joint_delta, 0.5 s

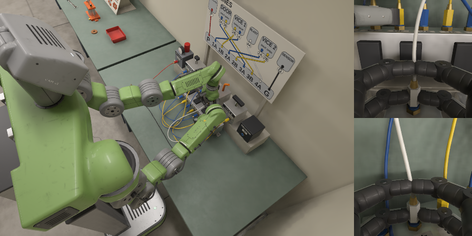R joints -15 7 47 48 158 118 68, 552 2 34, 1 31 -95, 1 95 31, 0, tips 19 -6 129, 18 4 129, -18 12 129, -18 -12 130. L joints -13 33 43 28 134 129 57, 636 64 121, 1 0 -100, 1 100 0, 0, tips 19 7 130, 18 -4 130, -18 -10 130, -18 13 129. Torso joints 716. Base. Camera 115 -415 1049, 30 45 -84, 85 -53 2

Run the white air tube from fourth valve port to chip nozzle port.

R503527483482506488501501t500514489i500477481m500476483r500524482 L503531469490511481508500t500483487i500525479m500524482r500475483
